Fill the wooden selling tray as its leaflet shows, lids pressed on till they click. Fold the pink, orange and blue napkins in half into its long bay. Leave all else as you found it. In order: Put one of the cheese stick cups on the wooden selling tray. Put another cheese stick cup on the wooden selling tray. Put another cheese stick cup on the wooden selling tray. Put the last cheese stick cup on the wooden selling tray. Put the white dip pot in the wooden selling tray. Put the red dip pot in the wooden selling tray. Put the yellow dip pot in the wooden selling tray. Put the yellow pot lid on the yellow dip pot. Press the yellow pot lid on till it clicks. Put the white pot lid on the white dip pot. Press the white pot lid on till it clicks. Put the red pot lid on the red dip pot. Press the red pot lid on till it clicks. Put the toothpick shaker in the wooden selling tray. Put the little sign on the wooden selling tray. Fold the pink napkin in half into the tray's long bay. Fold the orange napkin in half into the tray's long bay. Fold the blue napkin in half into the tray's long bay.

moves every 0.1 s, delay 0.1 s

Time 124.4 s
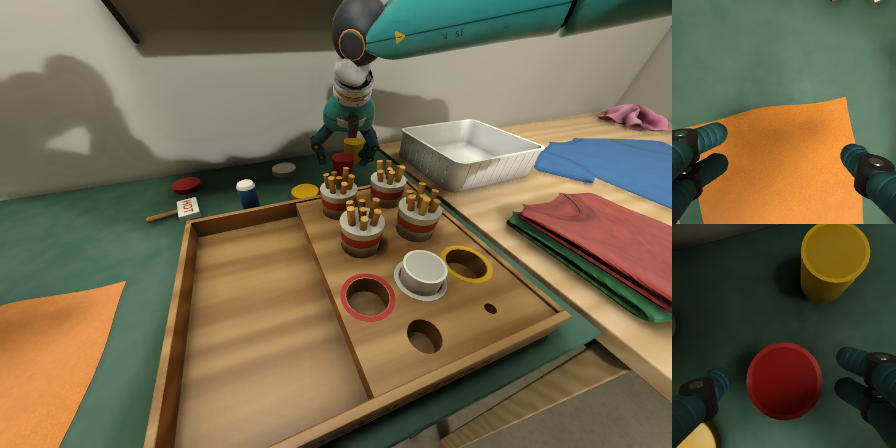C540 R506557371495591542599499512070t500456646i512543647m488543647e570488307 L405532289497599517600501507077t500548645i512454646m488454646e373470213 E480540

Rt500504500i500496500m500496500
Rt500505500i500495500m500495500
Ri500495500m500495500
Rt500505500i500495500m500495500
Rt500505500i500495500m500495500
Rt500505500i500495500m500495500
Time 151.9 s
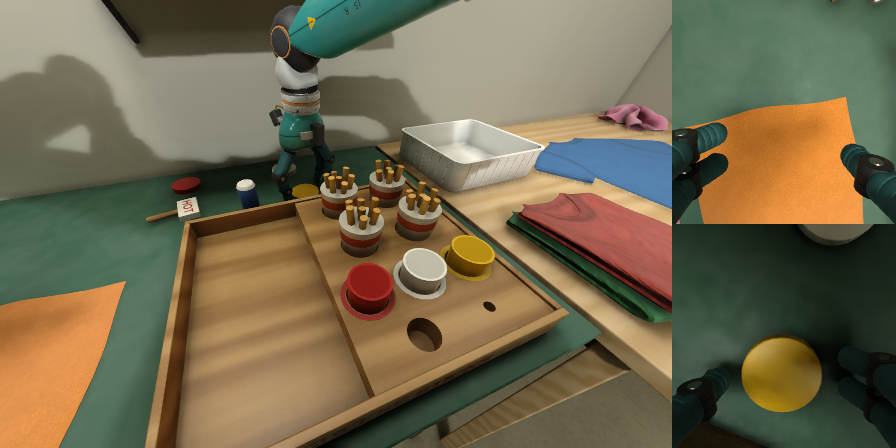C540 R486565355496600503565500576074t500454645i512545647m488545647e540481306 L405532289497599517600501507077t500548645i512454646m488454646e373470213 E480540

R500501500500500499500
hold
hold
R500500500t500504500i500496500m500496500
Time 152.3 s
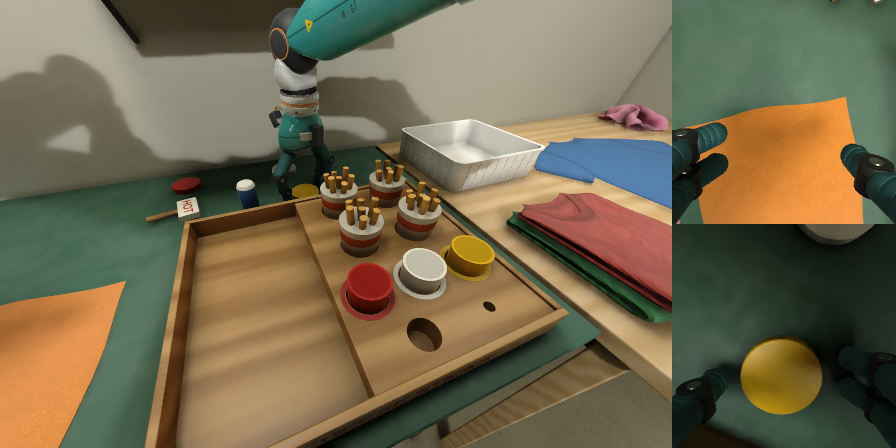C540 R486565355497600503565500576074t500454645i512545646m488545647e540482306 L405532289497599517600501507077t500548645i512454646m488454646e373470213 E480540

Rt500505500i500495500m500495500
Rt500505500i500495500m500495500
Rt500505500i500495500m500495500
Rt500505500i500495500m500495500
Rt500505500i500495500m500495500
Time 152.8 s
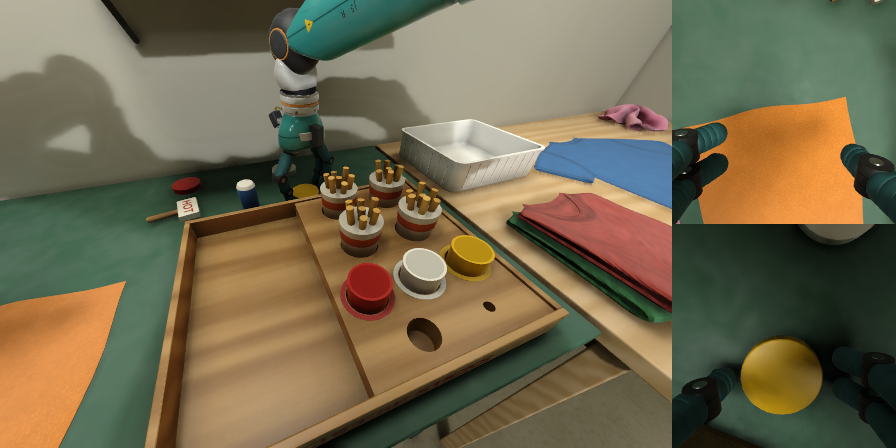C540 R486565355497600503565500576064t500459645i512540646m488540647e540481306 L405532289497599517600501507077t500548645i512454646m488454646e373470213 E480540

Rt500505500i500495500m500495500
Rt500505500i500495500m500495500
Rt500505500i500495500m500495500
Rt500505500i500495500m500495500
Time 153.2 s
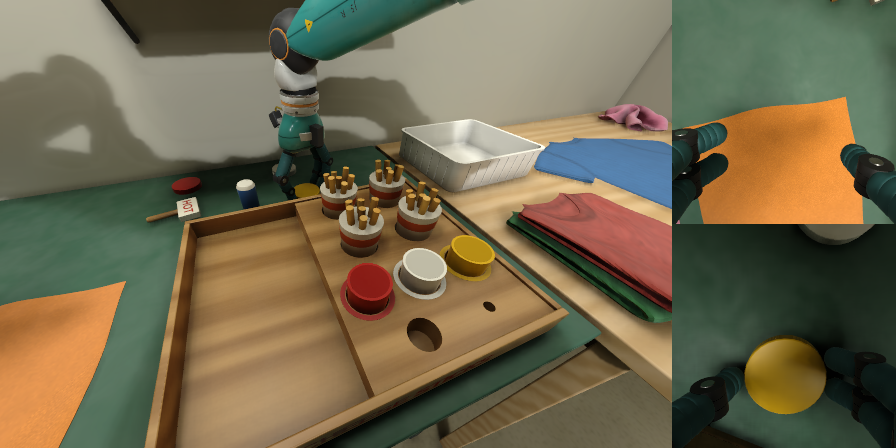C540 R486565355497600503565500576051t500465646i512533647m488534647e540481306 L405532289497599517600501507077t500548645i512454646m488454646e373470213 E480540

Rt500501500i500499500m500499500
Rt500505499i500497499m500497499
Rt500508498i500495499m500495499
Rt500510498i500494499m500493499
Ri500494499
Ri500493499m500492499
Rt500509498
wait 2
R500496500501500501500
R501492499501500502500
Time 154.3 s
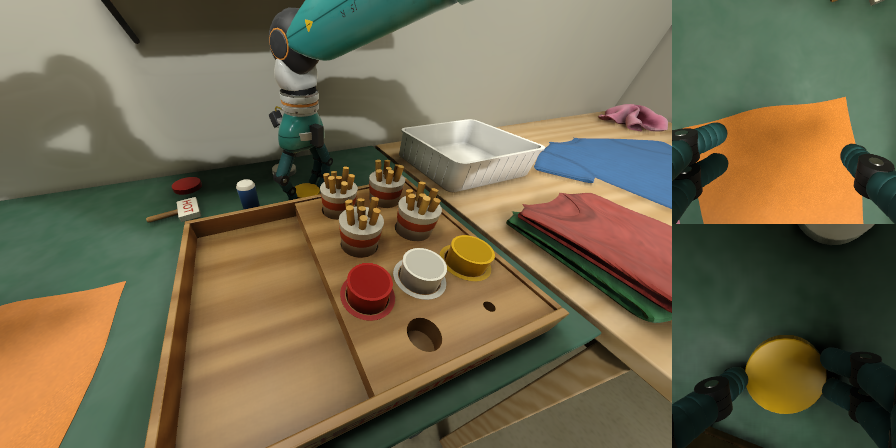C540 R486565355497600503565500576049t500467645i512532646m488533647e541481306 L405532289497599517600501507077t500548645i512454646m488454646e373470213 E480540

R503484498503500504500
R504479495505500506500
R507475493507500508500
R509474491508500510500
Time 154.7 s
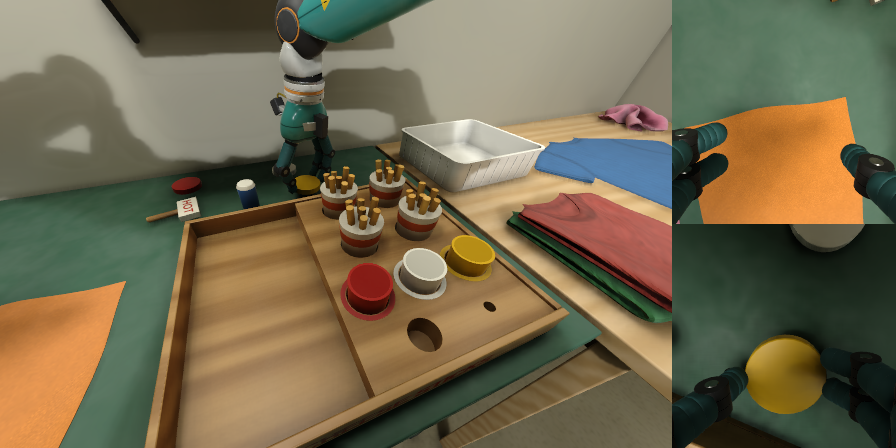C540 R487559354492599508565499576049t500467645i512532646m488533647e549476309 L405532289497599517600501507077t500548645i512454646m488454646e373470213 E480540

R511472490509500511500
R512471488508500510500
R514470487506500508500e538476497
R517469487504499506500e535476495
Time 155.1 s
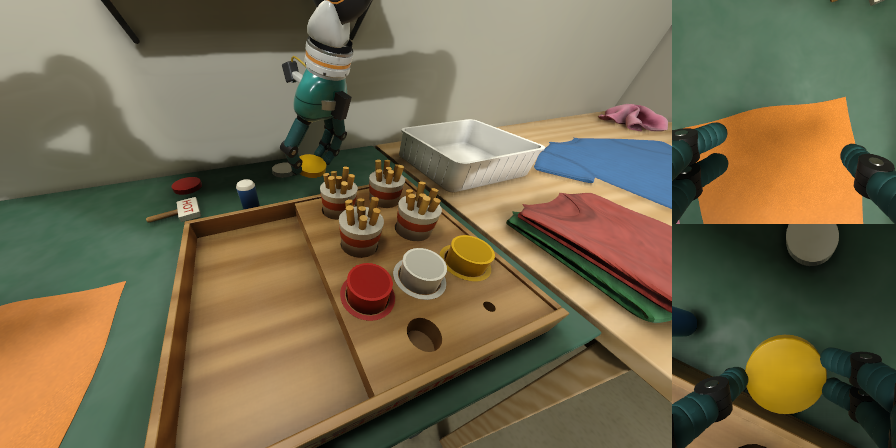C540 R491547350477595522566499575049t500467645i512532646m488533647e569466311 L405532289497599517600501507077t500548645i512454646m488454646e373470213 E480540

R519474487503498505500
R521483486502498503500
R523488484500496500500
R525491482498494497500
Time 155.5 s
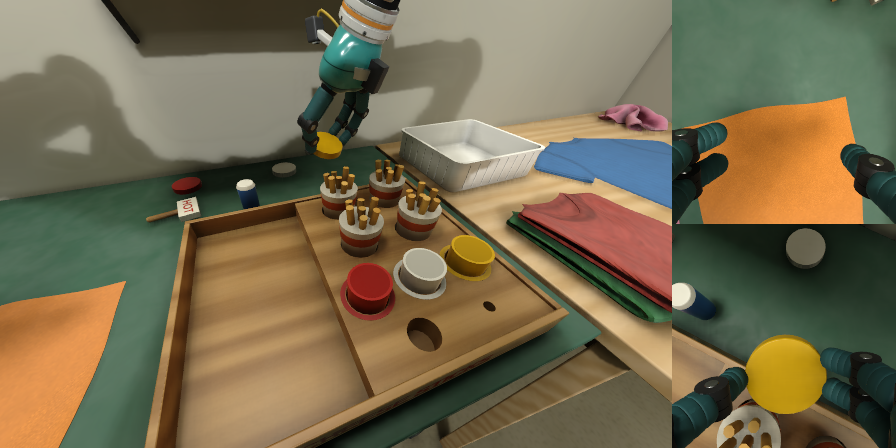C540 R499536345470592527564499576049t500467645i512532646m488533647e583458308 L405532289497599517600501507077t500548645i512454646m488454646e373470213 E480540

R526493480497494495500
R527494478496494495500
R529496477496494495500
R530497476497494495500
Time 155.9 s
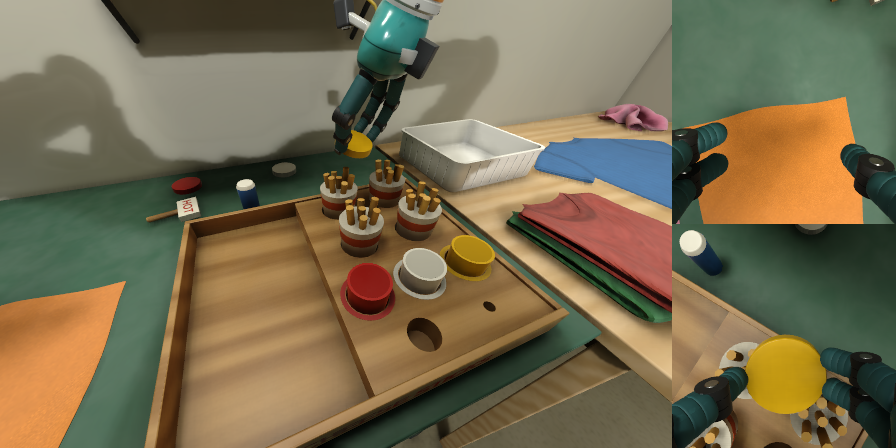C540 R511532335473594520557498582049t500467645i512532646m488533647e596453302 L405532289497599517600501507077t500548645i512454646m488454646e373470213 E480540

R529498476497494496500
R527499476496494496500
R527500475496493494500e517491488
R527501474497493494500e515491488
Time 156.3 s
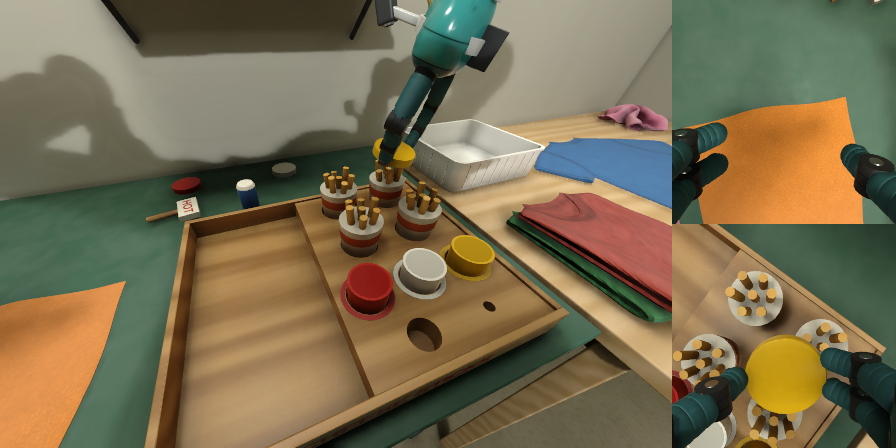C540 R522531325477596514550499587049t500467645i512532646m488533647e604451298 L405532289497599517600501507077t500548645i512454646m488454646e373470213 E480540

R527503472497493494500
R527505471497493493500
R525506473497493493500
R522509476497494493500
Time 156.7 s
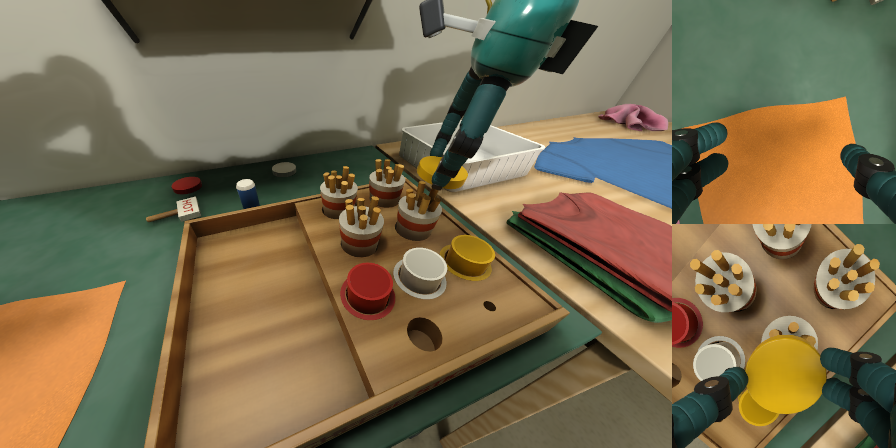C540 R536532312486599508539498592049t500467645i512532646m488533647e612448291 L405531289497599517600501507077t500548645i512454646m488454646e373469213 E480540

R516512480497495494500
R510516484498496495500
R506522489498498496500
R504526492
